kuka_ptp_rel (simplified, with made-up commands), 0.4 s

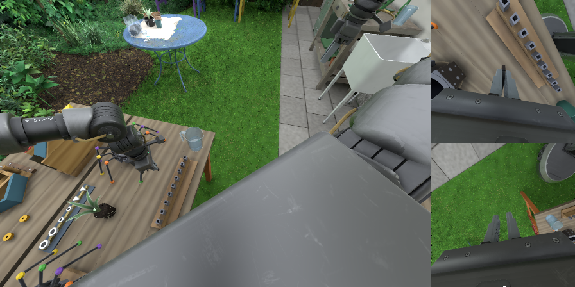R joints -15 129 -17 77 -55 48 -119, 395 -704 426, 12 7 -99, -54 84 0, 16. L joints 93 9 -113 103 -64 -2 -95, 457 64 150, -1 -5 -100, -99 13 1, 7. Torso joints 838. Base. Camera 110 -36 720, 46 -28 -84, -51 -86 0

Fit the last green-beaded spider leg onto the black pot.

R: PTP_REL {A1 0.01, A2 0.02, A3 0.03, A4 0.05, A5 -0.02, A6 -0.03, A7 0.04}
L: PTP_REL {A1 -0.73, A2 3.66, A3 0.67, A4 -5.14, A5 -0.70, A6 1.57, A7 7.39}
L: GRIP(0.0)
